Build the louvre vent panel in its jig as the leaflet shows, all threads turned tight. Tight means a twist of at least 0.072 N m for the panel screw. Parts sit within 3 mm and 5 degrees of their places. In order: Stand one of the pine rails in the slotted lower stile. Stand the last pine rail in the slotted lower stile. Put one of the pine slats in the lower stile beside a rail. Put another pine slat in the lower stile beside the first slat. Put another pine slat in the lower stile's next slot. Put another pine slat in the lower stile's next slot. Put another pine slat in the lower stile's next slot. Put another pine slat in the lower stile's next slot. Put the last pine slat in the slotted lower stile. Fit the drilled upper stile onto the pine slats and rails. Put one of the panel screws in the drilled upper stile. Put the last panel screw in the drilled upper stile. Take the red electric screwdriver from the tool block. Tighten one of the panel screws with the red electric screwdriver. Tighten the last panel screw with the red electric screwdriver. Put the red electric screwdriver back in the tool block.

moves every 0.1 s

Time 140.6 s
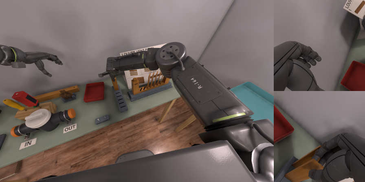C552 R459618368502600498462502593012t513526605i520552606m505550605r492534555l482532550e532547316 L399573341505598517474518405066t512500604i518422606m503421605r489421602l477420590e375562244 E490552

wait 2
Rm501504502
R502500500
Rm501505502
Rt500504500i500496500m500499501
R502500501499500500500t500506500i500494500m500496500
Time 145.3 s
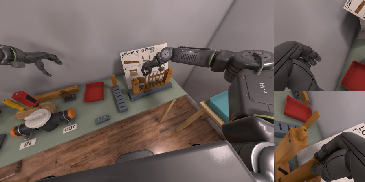C552 R517608367494600502408494538000t512533604i520545606m505545605r491535547l482535543e592548307 L399573341505598517474518405066t512500604i518422606m503421605r489421602l477420590e375561244 E490552

R501514498
R501513499
R501509499
hold
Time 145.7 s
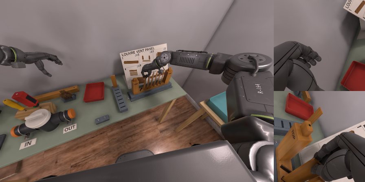C552 R517612367494600502408494538000t512533604i520545606m505545605r491535547l482535543e592550308 L399573341505598517474518405066t512500604i518422606m503421605r489421602l477420590e374561243 E490552

hold
hold
Rt503523489i497487494m499488493
Rt501500500i500499500m500499500
Rt500499500i500501500m499501500
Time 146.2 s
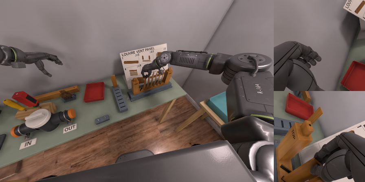C552 R517612367494600502408494538002t513531605i519546606m506546605r491535547l482535543e592551308 L399573341505598517474518405066t512500604i518422606m503421605r489421602l477420590e374561244 E490552

R500500499t500499500i501502500m499502500
Rt500499499i500502499m500502499
Ri500503500m500503500
Rt500495500i500505500m500505500r500499503l500500502
